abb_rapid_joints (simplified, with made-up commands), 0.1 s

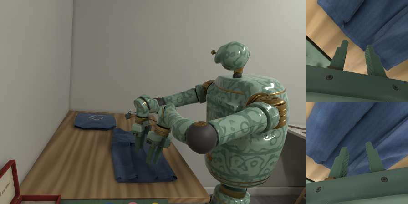R joints 74 19 -69 95 114 -131 -30, 482 -63 893, -1 -1 -100, -55 -84 1, 33. L joints 86 24 -90 114 101 -113 69, 442 61 889, 22 4 -98, -82 -54 -20, 34. Torso joints 288. Base. Camera 658 964 1319, -20 -96 -19, -98 18 11
T_ROB_R: MoveAbsJ [73.8,18.8,-68.8,95.4,114.3,-131.0,-29.7], v10, fine, tool0;
T_ROB_R: g_MoveTo 33.0;
T_ROB_L: MoveAbsJ [85.9,23.6,-89.8,113.5,101.3,-113.1,69.4], v10, fine, tool0;
T_ROB_L: g_MoveTo 33.7;
Set_torso [288.3];
Set_base [0.0,0.0,0.0];

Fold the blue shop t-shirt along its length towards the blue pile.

T_ROB_R: MoveAbsJ [73.5,14.3,-66.6,89.2,112.9,-132.9,-36.5], v300, fine, tool0;
T_ROB_L: MoveAbsJ [87.1,23.3,-91.3,114.7,102.7,-112.7,79.7], v80, fine, tool0;
Set_base [0.0,0.2,0.0];
